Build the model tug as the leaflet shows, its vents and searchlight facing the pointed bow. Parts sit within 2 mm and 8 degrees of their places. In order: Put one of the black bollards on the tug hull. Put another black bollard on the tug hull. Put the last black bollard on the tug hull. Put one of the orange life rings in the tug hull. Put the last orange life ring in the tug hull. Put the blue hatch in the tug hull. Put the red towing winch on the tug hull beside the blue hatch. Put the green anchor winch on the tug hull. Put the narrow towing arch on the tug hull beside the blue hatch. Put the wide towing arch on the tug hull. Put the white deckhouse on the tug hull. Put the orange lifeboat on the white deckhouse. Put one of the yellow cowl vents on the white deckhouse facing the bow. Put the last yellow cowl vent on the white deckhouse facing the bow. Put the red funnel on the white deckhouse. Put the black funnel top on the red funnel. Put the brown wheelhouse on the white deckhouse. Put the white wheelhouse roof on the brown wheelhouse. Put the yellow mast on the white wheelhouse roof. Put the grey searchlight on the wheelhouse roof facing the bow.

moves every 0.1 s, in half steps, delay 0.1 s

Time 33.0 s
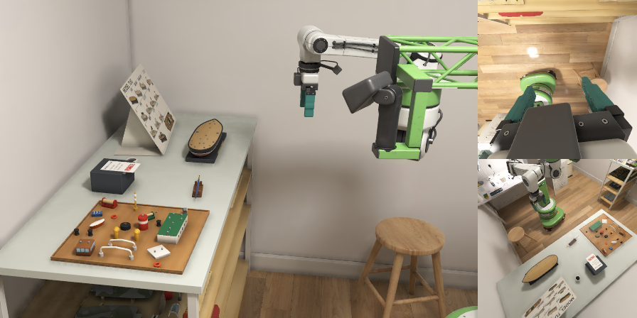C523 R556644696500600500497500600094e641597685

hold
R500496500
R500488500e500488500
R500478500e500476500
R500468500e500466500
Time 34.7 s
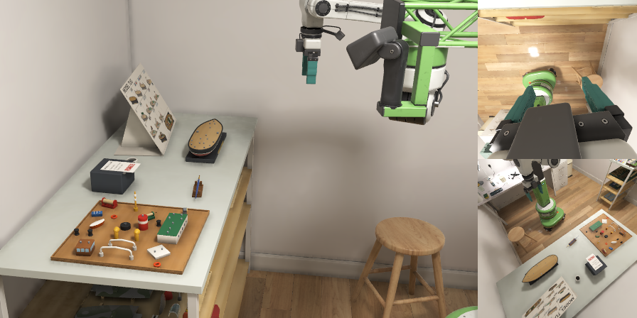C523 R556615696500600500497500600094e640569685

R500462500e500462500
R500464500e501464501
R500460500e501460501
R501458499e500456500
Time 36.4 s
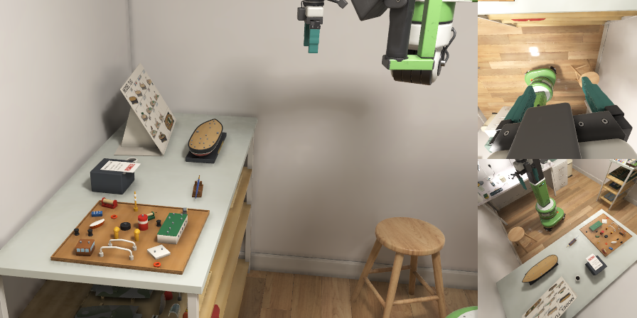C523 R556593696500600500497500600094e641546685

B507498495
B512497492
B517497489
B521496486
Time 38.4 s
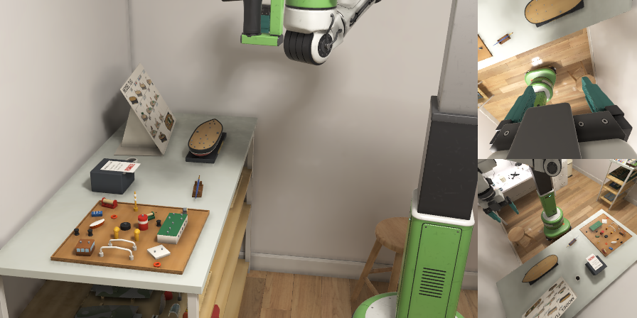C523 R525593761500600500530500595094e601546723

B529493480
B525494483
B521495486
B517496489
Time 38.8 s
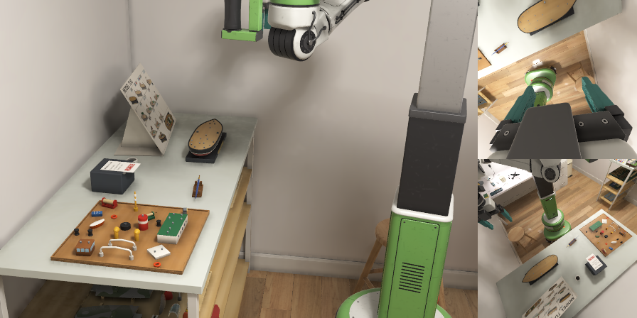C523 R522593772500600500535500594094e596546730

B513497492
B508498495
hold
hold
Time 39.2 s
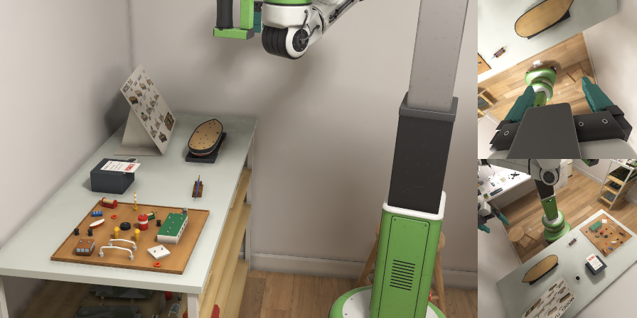C523 R521593776500600500537500593094e595546733

hold
hold
R485508489500498500460
R467520478500498500460
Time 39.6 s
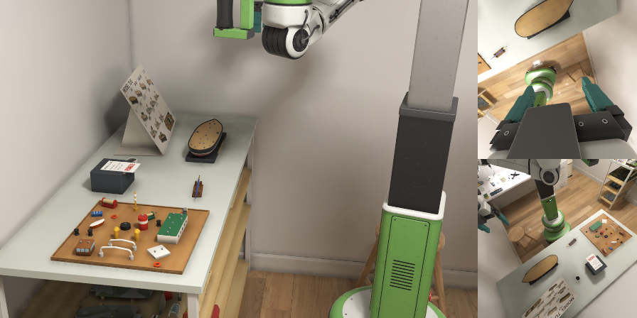C523 R519594774500600500536500593094e594546733

R446532467500496500460
R431540457500496500460
R420548451500494500460e457504536
R416550449500494500460e448500538
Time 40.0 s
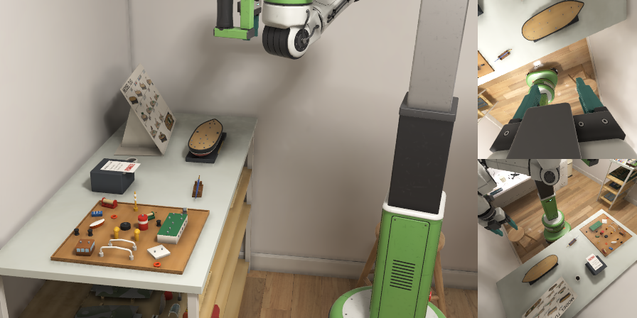C523 R504603765501600500533500595059e588548740

R414550446500494500461
R414550446500494500500
R414552446499494501500
R414552446500494503500
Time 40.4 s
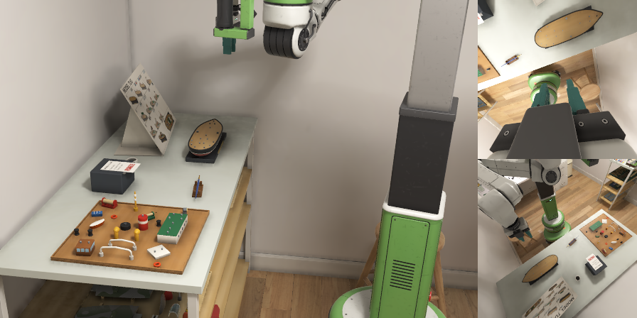C523 R488613755501600500529500596027e573550749

R417552443501492501500e417518540
R418550442500494500500e410514535
R421550439500494500500e408520532
R425552435500494500500e409526528
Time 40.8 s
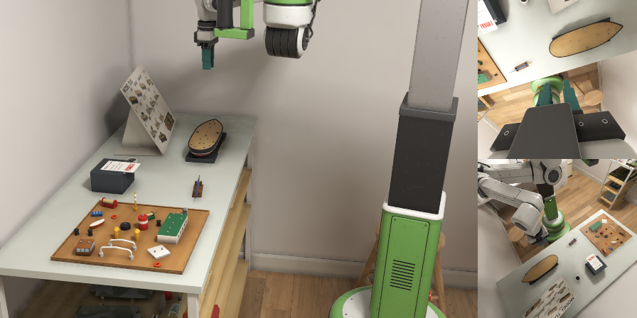C523 R470624743501600500524500597024e554554757

R430552428499494501500e408526521
R436552423499494501500
R442552418501494501500
R449552414501492501500
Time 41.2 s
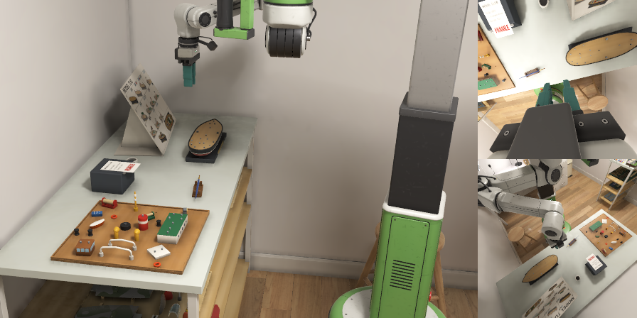C523 R456636726501600500520500598024e533560761

R458552409499492501500
R465550405499494501500e411536494
R471548402500494500500e409532488
R478546401500494500500e406538480
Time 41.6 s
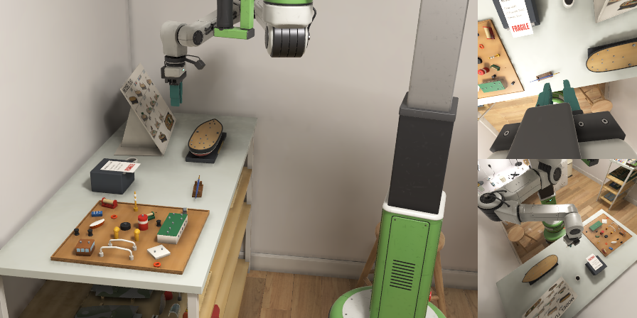C523 R448647706500600500515500599024e513568759

R487546399500494500500e411544476
R491544398500494500500e412544471
R494544395499494501500e411548464
R494544395499494501500e414546456
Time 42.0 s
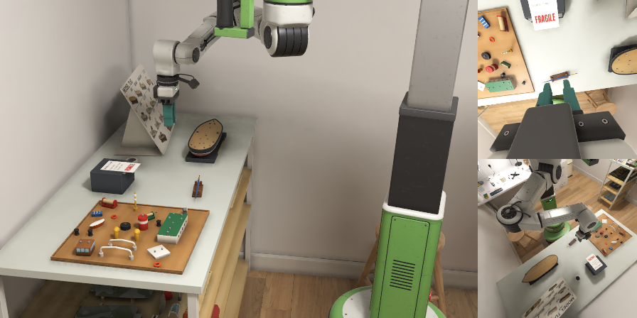C523 R446657684500600500511500599024e493578753

R497544395500494500500
R495540396500494500500
R495542396499494501500
R495544396499494501500
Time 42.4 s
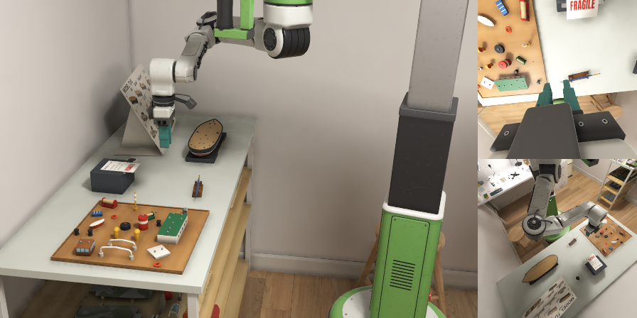C523 R445666662500600500506500600024e475589740

R496544394500492500500e426548418
R496544394500492500500e430540410
R495542396500494500500e440542409
R497542401499494501500e452544414
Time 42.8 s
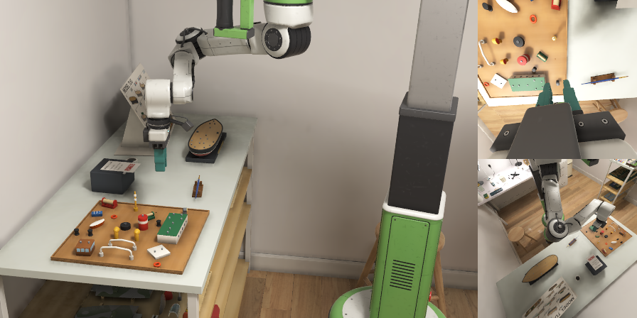C523 R444676639501600500501500600024e460599721

R497542416e464540422
R499540436
R499538463500498500500
R499532487
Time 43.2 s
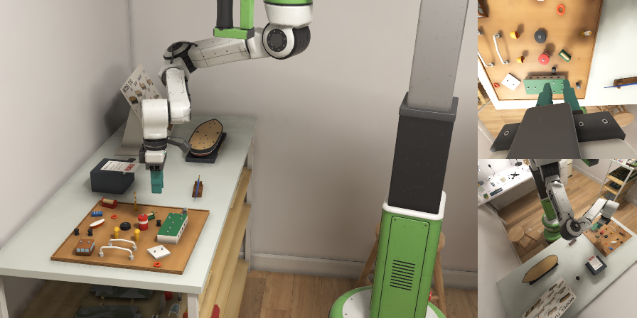C523 R443685625501600500499500600024e454606708

R499518499
hold
hold
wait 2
R501516499
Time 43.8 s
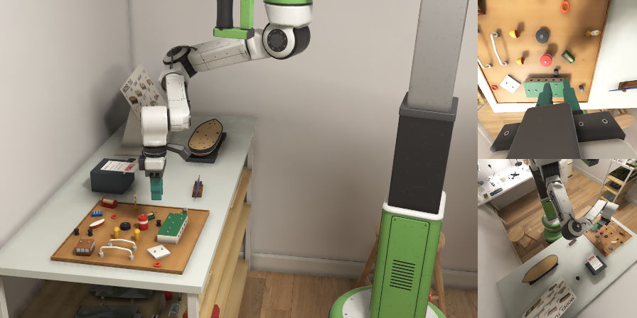C523 R443687625500600500498500600024e455608707

R501536499
R502554496e506528489
R503560494e506530486
R503558494e508530488
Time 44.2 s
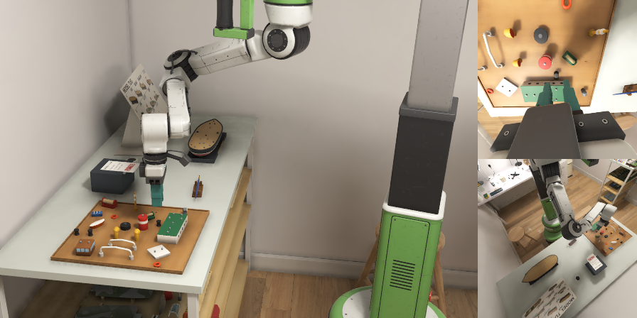C523 R443696624501600500498500600024e456614705

R501550499e508526490
R500542500
R500534500499500501497
R500522500
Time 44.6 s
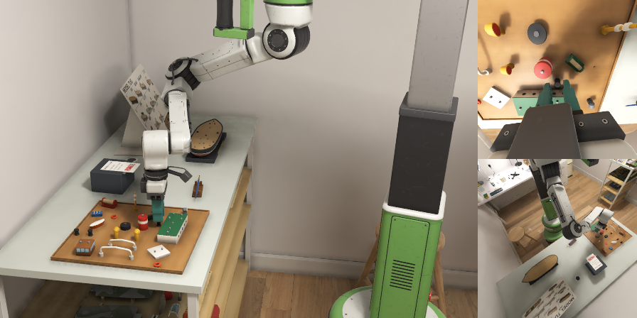C523 R444706624501600500498500600024e458619703

R499512501
hold
hold
R501500499500500500497
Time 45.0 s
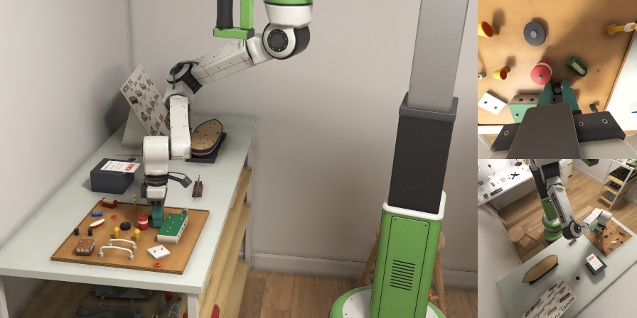C523 R443709624500600500498500600021e458620703

hold
R500500500500500500497
hold
R501498501500500500497
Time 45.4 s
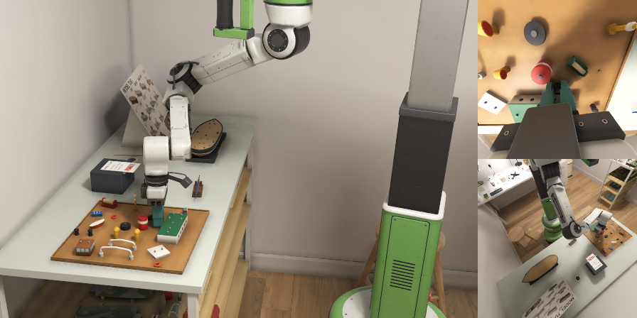C523 R443709624500600500498500600015e458620703

hold
R500500500501500501497
hold
R501500499500500500497
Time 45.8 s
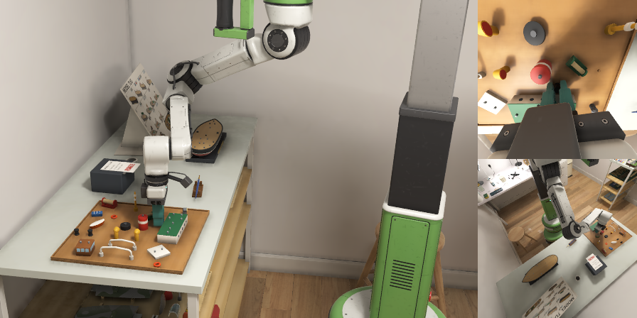C523 R443709624500600500498500600013e458620703

R500496500
R500478500
R501456501e491474508
R503432506e488458516
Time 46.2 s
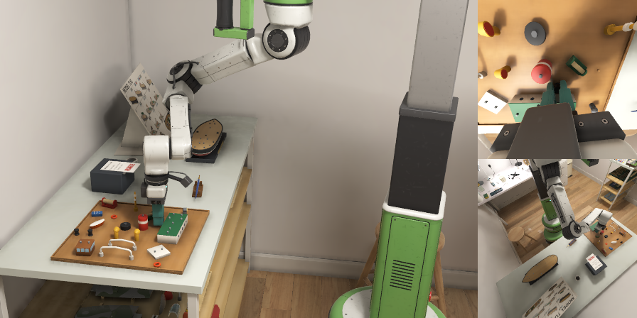C523 R444706624500600500498500600013e457618704

R502414514e490450528
R505414539501498499500e500446548
R508426563501496499500e514446566
R512450588500494500500e532452584
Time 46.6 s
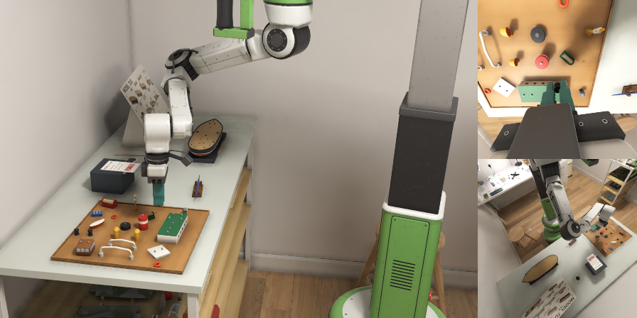C523 R444689630500600500497500600013e458606714

R517470603500492500500e549458593
R518486610500490500500e560462594
R517496611501490499500e565462587
R515502613501490499500e571462582
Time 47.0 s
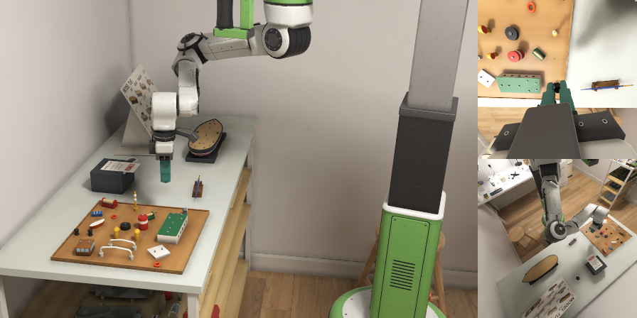C523 R448683652499600500491500600013e470598733

R517500614500490500500e577458576
R518500613500490500500
R517500611501490499500
R517500611501490499500
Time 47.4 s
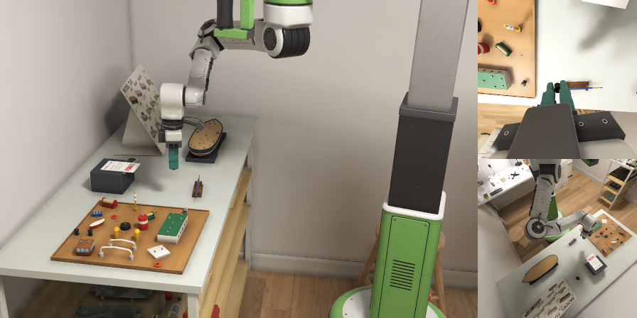C523 R451683676500600500484500599013e487589749

R517498614500490500500e578446545
R518498613500490500500
R517500611500490500500
R517500611500490500500
